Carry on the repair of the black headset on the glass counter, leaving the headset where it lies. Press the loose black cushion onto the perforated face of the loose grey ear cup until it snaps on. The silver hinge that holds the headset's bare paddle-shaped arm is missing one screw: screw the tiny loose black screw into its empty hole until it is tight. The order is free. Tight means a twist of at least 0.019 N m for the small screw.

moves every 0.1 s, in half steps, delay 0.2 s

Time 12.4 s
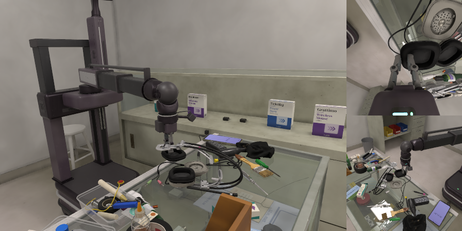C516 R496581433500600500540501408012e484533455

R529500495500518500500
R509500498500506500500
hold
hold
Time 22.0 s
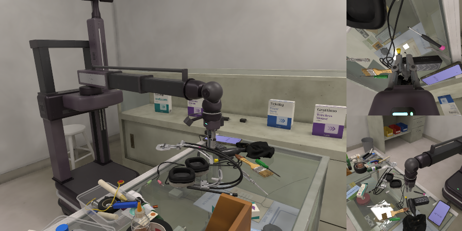C516 R531584448500600500448500585008e515535467

R511500511502432499500
R509500508503452500500
R505500503500474500500
hold
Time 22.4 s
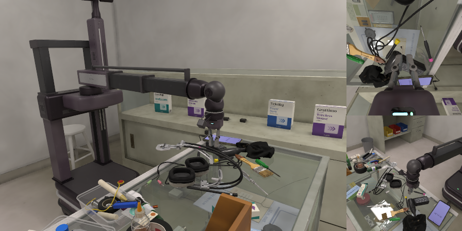C516 R534584450500600500413500549008e518535469

hold
hold
hold
hold
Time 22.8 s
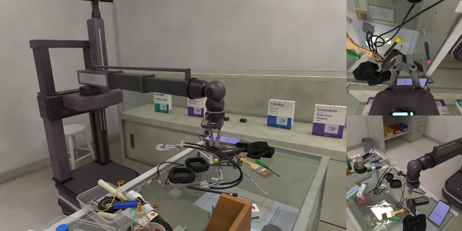C516 R534584450500600500411500545008e518535469

hold
hold
R500500500500504500500
R497500500500510500500
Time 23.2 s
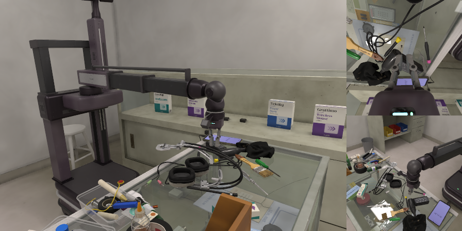C516 R534584450500600500411500545008e518535469

hold
hold
hold
R500504500
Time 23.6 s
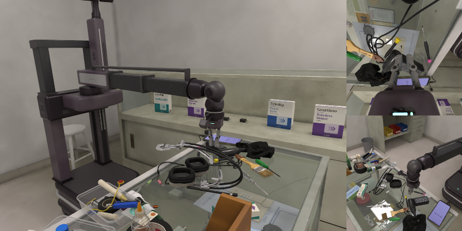C516 R533584450500600500413500549008e517535469

R500518500e502518499
R500534500e502534499
R500546500e502542499
R500546500e502544499
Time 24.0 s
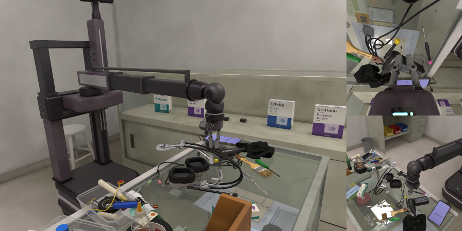C516 R533588450500600500413500549008e517539469

R500538500e502538499
R500522500e502522499
hold
R500498500
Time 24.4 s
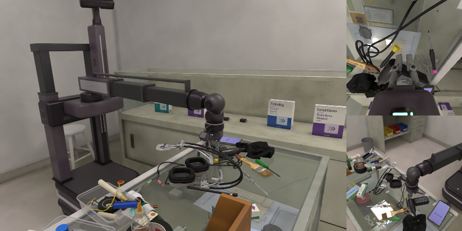C516 R533596450500600500413500549008e517547469

hold
hold
R503500495
R504500489
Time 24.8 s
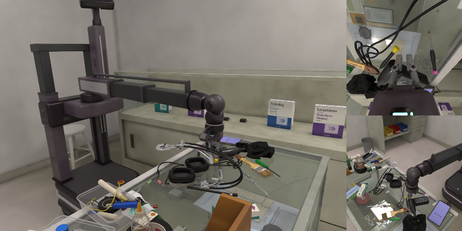C516 R533596450500600500413500549008e517547469

R504500486
R503500488
hold
R500500500
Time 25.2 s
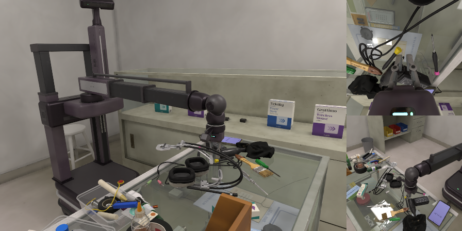C516 R534596448500600500413500549008e518547467

R500500503
hold
hold
hold
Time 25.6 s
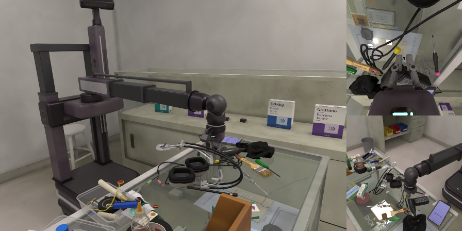C516 R534596448500600500413500549008e518547467

hold
hold
hold
hold
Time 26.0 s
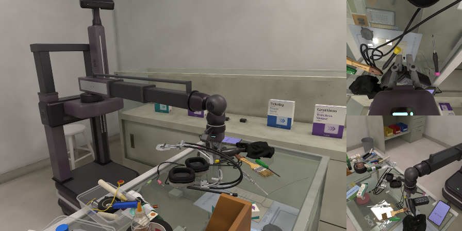C516 R534596448500600500413500549008e518547467

hold
R500504500
R500512500e502512499
R500514500e502514499
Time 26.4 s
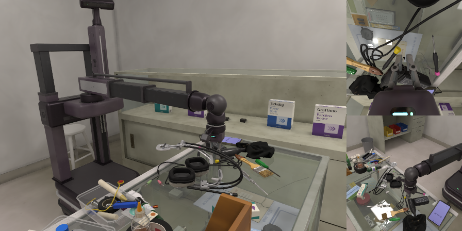C516 R534596448500600500413500549008e518547467

hold
hold
hold
R500502500501500502495
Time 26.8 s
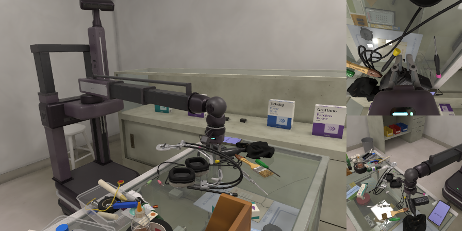C516 R534598448500600500413500549008e518549467

hold
R500502500500500500492
hold
hold
